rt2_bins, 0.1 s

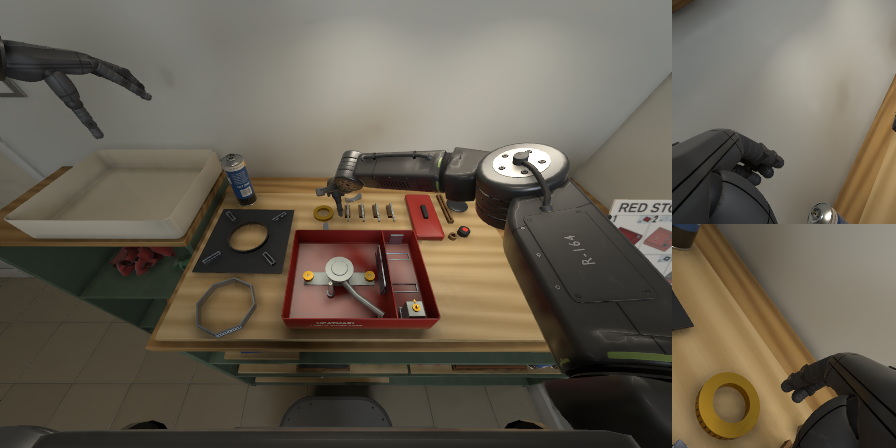R 643 2 90, -1 -2 -100, 95 31 -1, 81, tips 13 -9 103, 20 87 105, 5 87 106, -8 34 55, -18 33 49. L 523 362 407, 26 -16 -95, -81 50 -31, 81, tips 13 10 103, 18 -89 104, 3 -90 105, -11 -90 102, -24 -88 86. Base. Head 0 48. Camera 133 2 562, 67 0 -74, 0 -100 0

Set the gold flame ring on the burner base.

0 132 135 123 129 128 137 0 128 128 128 128 128 128 128 128 128 128 128 128 128 128 128 128 128 128 128 128 128 0 128 128 128 128 128 128 128 128 128 128 128 128 128 128 128 128 128 128 128 128
